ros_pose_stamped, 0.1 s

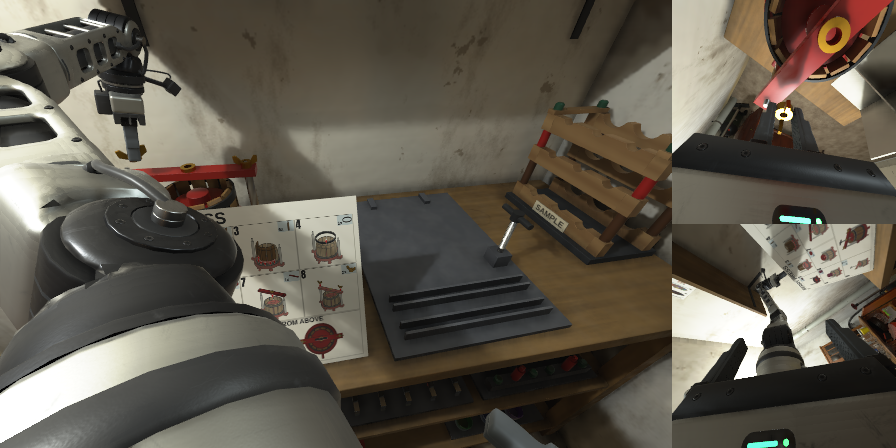R 169 60 273, -25 96 11, -50 -3 -86, 110. L 32 766 282, -25 3 -97, 2 -100 -4, 23. Base. Head 57 38. Camera 87 73 523, 43 66 -61, 84 -54 0
right_pose: {position: {x: 0.1690, y: 0.0604, z: 0.2733}, orientation: {x: -0.662, y: 0.089, z: 0.280, w: 0.690}}
right_gripper: {position: 0.1100}
left_pose: {position: {x: 0.0316, y: 0.7663, z: 0.2820}, orientation: {x: -0.992, y: -0.013, z: 0.124, w: 0.017}}
left_gripper: {position: 0.0228}
base: {forward: 0.0000, left: 0.0000, turn_left: 0.000}
head: {pan: 0.999, tilt: 0.661}

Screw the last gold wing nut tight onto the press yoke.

right_pose: {position: {x: 0.1687, y: 0.0606, z: 0.2733}, orientation: {x: -0.662, y: 0.089, z: 0.280, w: 0.690}}
left_pose: {position: {x: 0.0092, y: 0.7901, z: 0.2763}, orientation: {x: -0.987, y: 0.071, z: 0.144, w: 0.016}}
left_gripper: {position: 0.0002}
